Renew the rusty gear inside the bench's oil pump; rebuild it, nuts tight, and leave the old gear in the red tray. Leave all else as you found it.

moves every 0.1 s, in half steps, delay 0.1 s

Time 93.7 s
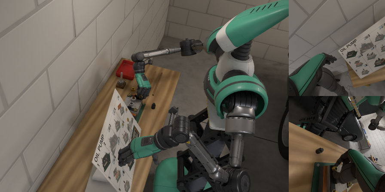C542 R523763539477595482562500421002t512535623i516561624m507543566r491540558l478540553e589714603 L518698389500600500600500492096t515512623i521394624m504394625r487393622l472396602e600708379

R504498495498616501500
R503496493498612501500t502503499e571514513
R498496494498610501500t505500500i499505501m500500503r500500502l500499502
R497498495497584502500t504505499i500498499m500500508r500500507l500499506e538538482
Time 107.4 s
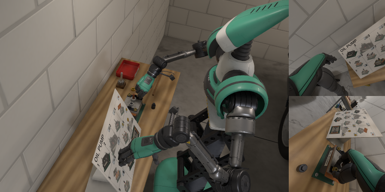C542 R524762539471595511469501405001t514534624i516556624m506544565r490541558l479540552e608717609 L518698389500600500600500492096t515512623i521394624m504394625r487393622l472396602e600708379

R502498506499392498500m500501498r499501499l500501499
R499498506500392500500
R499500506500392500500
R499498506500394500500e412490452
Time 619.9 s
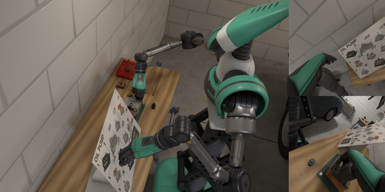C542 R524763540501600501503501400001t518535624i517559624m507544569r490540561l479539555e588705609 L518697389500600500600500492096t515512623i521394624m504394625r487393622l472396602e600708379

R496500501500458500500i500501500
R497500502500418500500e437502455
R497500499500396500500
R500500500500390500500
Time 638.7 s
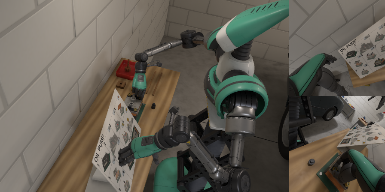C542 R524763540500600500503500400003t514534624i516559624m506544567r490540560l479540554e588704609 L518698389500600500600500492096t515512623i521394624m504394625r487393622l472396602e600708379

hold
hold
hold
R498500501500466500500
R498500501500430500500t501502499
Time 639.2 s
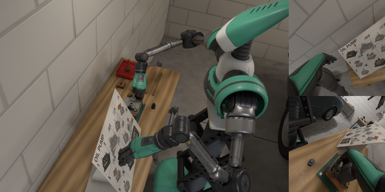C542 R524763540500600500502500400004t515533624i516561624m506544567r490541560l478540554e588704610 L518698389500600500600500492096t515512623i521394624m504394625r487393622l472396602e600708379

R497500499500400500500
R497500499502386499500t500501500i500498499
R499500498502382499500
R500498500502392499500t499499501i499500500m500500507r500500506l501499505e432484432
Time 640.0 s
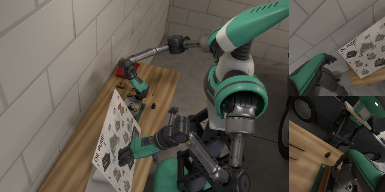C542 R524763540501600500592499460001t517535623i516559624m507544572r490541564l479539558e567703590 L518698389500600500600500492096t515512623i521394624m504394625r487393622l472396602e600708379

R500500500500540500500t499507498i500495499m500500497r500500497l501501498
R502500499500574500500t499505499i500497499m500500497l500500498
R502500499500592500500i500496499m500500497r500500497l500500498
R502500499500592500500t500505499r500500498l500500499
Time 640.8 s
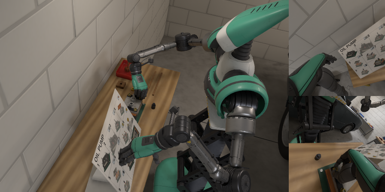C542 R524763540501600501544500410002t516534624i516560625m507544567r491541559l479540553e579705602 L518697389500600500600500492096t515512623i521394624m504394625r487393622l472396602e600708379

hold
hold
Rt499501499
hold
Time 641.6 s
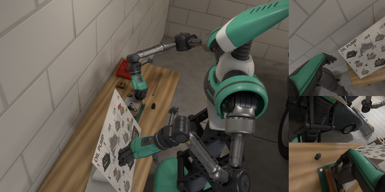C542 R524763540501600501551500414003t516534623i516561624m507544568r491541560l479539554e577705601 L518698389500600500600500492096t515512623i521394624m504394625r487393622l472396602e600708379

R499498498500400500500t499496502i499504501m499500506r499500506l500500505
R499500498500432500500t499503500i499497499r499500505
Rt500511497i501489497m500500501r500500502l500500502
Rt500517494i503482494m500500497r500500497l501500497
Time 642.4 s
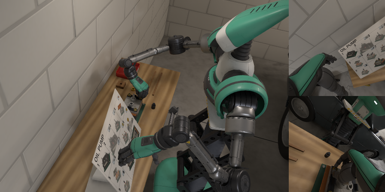C542 R524763540501600500587500451001t517535623i516558624m506543569r490540561l479540555e568704592 L518698389500600500600500492096t515512623i521394624m504394625r487393622l472396602e600708379

R503500501500592500500t500506499i500496499
R500498500500560500500t500501500i500499500m500500501r500500501l500500501
R498500497500526500500t500498500i500501500m500500502
R496500498t500497500i500502500
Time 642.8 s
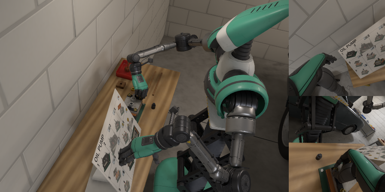C542 R525763541501600501546500411000t516536624i516558625m506543567r490540559l479540554e579705602 L518697389500600500600500492096t515512623i521394624m504394625r487393622l472396602e600708380

Ri500502500
hold
hold
hold
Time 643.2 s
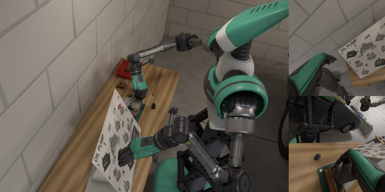C542 R524763540501600501544501410004t516533624i516561625m506544569r490540561l478540555e579705603 L518698389500600500600500492096t515512623i521394624m504394625r487393622l472396602e600708379

hold
R500480500
R498462504500504500500t500497500i500502500
R494460523500518500500t499490500i499509500m500500502r500500502l500500502
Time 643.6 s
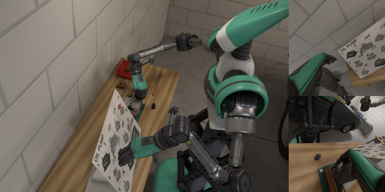C542 R524762540501600501544501410004t516533624i516561625m506544569r490540561l478540555e579705603 L518698389500600500600500492096t515512623i521394624m504394625r487393622l472396602e600708380

R490472547500536500500t499489501i499511501m500499503r500500503
R482498571500552500500m500499503r500500504e548478545
R477522586500564500500i499504500m500500502r500500502l500500502
R476544592500568500500t500498500m500500502r500500502
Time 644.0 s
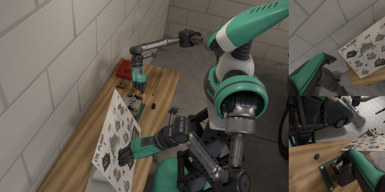C542 R522756549501600501523501403019t515523624i516571625m506543571r490540563l478540557e585701609 L518698389500600500600500492096t515512623i521394624m504394625r487393622l472396602e600708380

R476552592498568501500r500500502
R476556587500566500500i500501500m500501502
R478554584500562500500l501499501
R483548566501550502500
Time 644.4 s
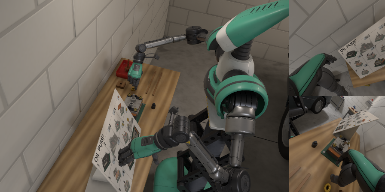C542 R517766567501600501476501403021t515521624i515572625m506543573r490540566l478540558e596699615 L518698389500600500600500492096t515512623i521394624m504394625r487393622l472396602e600708380

R488538548501536502500
R493526526501520502500
R497516509
R500508500500502500500
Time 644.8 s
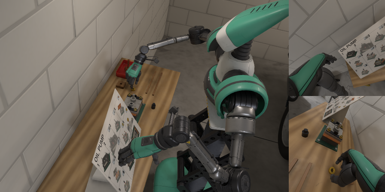C542 R515774578501600501450501413022t515521624i515573625m506544574r490540566l479539559e600700617 L518698389500600500600500492096t515512623i521394624m504394625r487393622l472396602e600708380

hold
hold
hold
R497514499
R494526499
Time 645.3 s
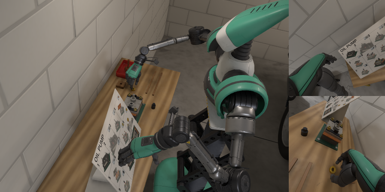C542 R515775578501600501449501414022t515521624i515573625m506544574r490540566l479539559e600700617 L518698389500600500600500492096t515512623i521394624m504394625r487393622l472396602e600708380

R496528498
R499520498
R502512499501500502500
hold
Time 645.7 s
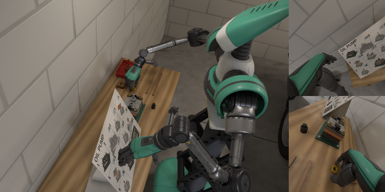C542 R514780578501600501449501414022t515521624i515573625m506544574r490540566l479539559e599703615 L518698389500600500600500492096t515512623i521394624m504394625r487393622l472396602e600708380

hold
hold
Rt500505500i500495500
Rt500510500i500490500
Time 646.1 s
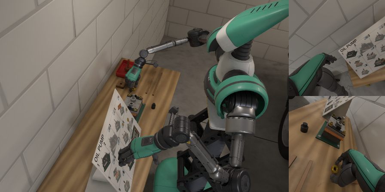C542 R514781578500600501449501414022t515521624i515573625m506544574r490540566l479539559e599703615 L518698389500600500600500492096t515512623i521394624m504394625r487393622l472396602e600708380

Rt500504500i500497500
Rt501508498i501492498m500500498r500500498l500500499
Rt501513497i502487497m500500497r500500497l500500497
Rm500500497l501500497
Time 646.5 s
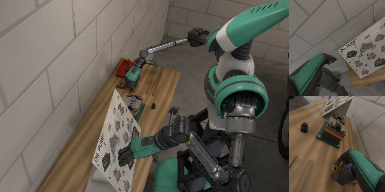C542 R514781578500600501449501414011t515529624i516567625m506544573r490540565l479539559e599703615 L518698389500600500600500492096t515512623i521394624m504394625r487393622l472396602e600708380

R500496500m500500497r500500497
R500492500i501489497m500500497r500500497l501501498
R498484501m500500497l500500498
R498478501m500500497r500500497l500500498
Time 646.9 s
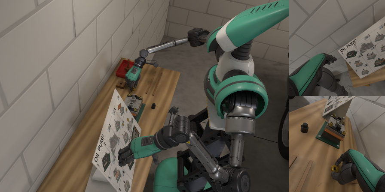C542 R514780578501600501449501414010t515530624i515565625m507544569r490540562l479540555e599703615 L518698389500600500600500492096t515512623i521394624m504394625r487393622l472396602e600708380

R500478500t501511497m500500497r500500497l500500498e500484507
R502484499
R500488500m500500497r500501497l500501498
hold
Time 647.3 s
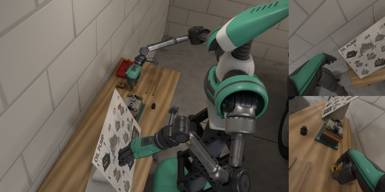C542 R514776578500600501449501414010t515530624i515565625m507544566r491540559l479540553e600700617 L518698389500600500600500492096t515512623i521394624m504394625r487393622l472396602e600708380

hold
Rm500501498r499501499l500501499
hold
R500492493
R501476483r500502499
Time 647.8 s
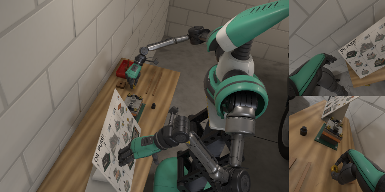C542 R514776578501600501449501414010t515530624i515565625m507545563r490542557l478541551e600700617 L518698389500600500600500492096t515512623i521394624m504394625r487393622l472396602e600708380

R499458462
R500444438
R501438421
R500438416
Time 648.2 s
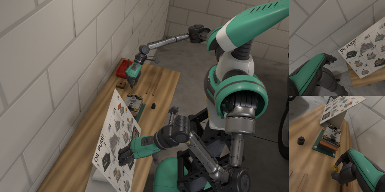C542 R514767568500600501449501414010t515530624i515565625m507545563r490543556l478541551e599698617 L518698389500600500600500492096t515512623i521394624m504394625r487393622l472396602e600708380

R499438415
R499436415
R502438415497500499500
R502442415
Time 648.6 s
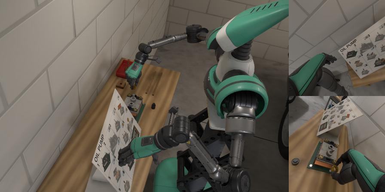C542 R513754551500600501449501414010t515530624i515565625m507545563r490543556l478541551e595697616 L518698389500600500600500492096t515512623i521394624m504394625r487393622l472396602e600708380

R499460422
R500484433
R500504457e479506485
R501512480
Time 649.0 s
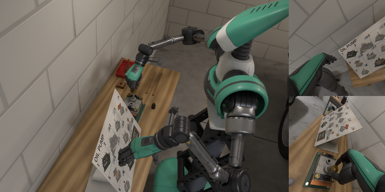C542 R513748536501600500449500414010t515530624i515565625m507545563r490543556l478541551e588699612 L518698389500600500600500492096t515512623i521394624m504394625r487393622l472396602e600708380

R499510496
hold
R500502500
hold
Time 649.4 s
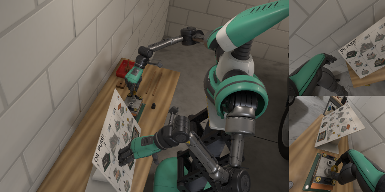C542 R513750535500600500449500414010t515530624i515565625m507545563r490543556l478541551e587700611 L518698389500600500600500492096t515512623i521394624m504394625r487393622l472396602e600708380

hold
R501504502
R501508502499500503500
R501510502
R502510499
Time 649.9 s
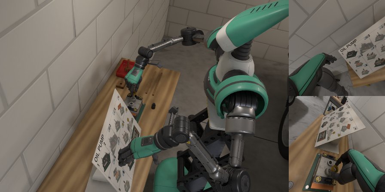C542 R513751535500600500449500414010t515530624i515565625m507545563r490543556l478541551e587700611 L518698389500600500600500492096t515512623i521394624m504394625r487393622l472396602e600708380

R500514500
R500520500t500511497
R500524500
R502526499
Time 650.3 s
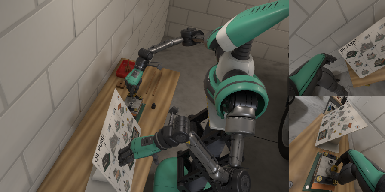C542 R513754535499600500449499414010t515530624i515565625m507545563r490543556l478541551e588701611 L518698389500600500600500492096t515512623i521394624m504394625r487393622l472396602e600708380

R500524500
R500518500
R500510500
Rt500508498i501492498
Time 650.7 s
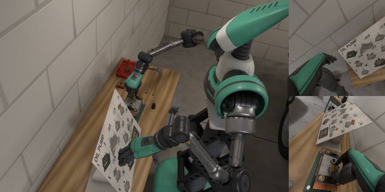C542 R514758535499600500449499414010t515530624i515565625m507545563r490543556l478541551e588703610 L518698389500600500600500492096t515512623i521394624m504394625r487393622l472396602e600708380

Rt500503499i500497499
Rt500499500i500501500
Rt500499500i500501500
Rt500498500i500502500
Rt500498500i500502500
Rt500493500i500506500m500499502r500499501l500499501
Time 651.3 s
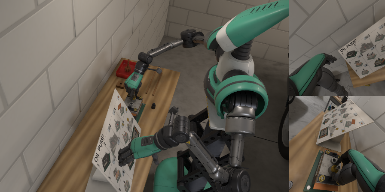C542 R514759535499600500449499414014t515527624i515568625m507545563r490543556l478541551e588703610 L518698389500600500600500492096t515512623i521394624m504394625r487393622l472396602e600708380

Ri500505500m500499506r500499502l501498503
Ri500503500m500498507r500498506l500498505
Rm500499507r500499504
Rm500500506r500497504l500500502
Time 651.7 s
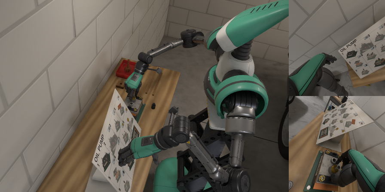C542 R514759535499600500449499414021t515522624i515573625m507543569r490541560l478539555e588703610 L518698389500600500600500492096t515512623i521394624m504394625r487393622l472396602e600708380

Rr500498503l501500502
Rr500499503
Rr500500502
Rr500500502l500500502
R501498502r500500502
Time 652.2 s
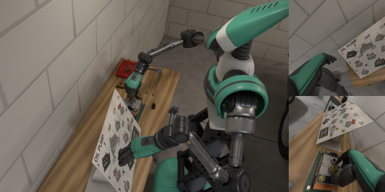C542 R514759535499600500449499414021t515521624i515573625m507543574r490539564l479539557e588703610 L518698389500600500600500492096t515512623i521394624m504394625r487393622l472396602e600708380

R501486502r500501501l500500502
R501472502r500501501
R500462500
R503464501t500502500i500498500
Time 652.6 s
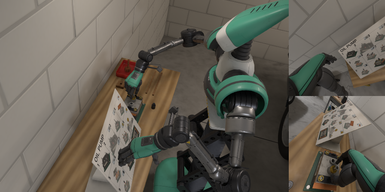C542 R514755535499600500449499414022t515521624i515573625m507543574r490540566l479539559e588702610 L518698389500600500600500492096t515512623i521394624m504394625r487393622l472396602e600708380

R527468504500496500500t500504500i500496500
R555480512500490500500
R579514515501488497500t500501500i500499500
R587546517501486497500t501505499i501495499m500500499r500500499l500500499
